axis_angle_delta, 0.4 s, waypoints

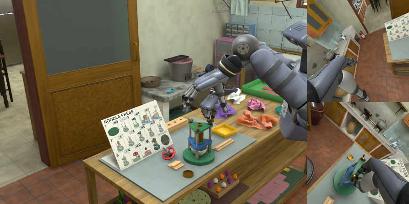R 457 -191 226, 0 -1 -100, 47 88 -1, 3, tips 15 35 124, 16 60 125, 6 45 63, -10 42 56, -22 42 51. L 414 475 579, 0 0 -100, -100 0 0, 96, tips 15 12 123, 21 -106 124, 4 -106 125, -13 -107 122, -28 -104 102. Base. Camera 317 1412 978, 25 -89 -37, -97 -26 -3

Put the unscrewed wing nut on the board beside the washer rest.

right position: 0.0 0.0 0.2; rotation: 0.09 -0.01 1.00 3.7; gripper: 0.0; thumb: 0.2 1.0 -0.3; index: 0.1 -1.0 -0.3; middle: 0.0 -0.1 0.1; ring: 0.0 0.0 0.0; little: 0.0 0.0 0.0
left position: 0.1 0.0 0.0
base: 0.0 0.0 0.0
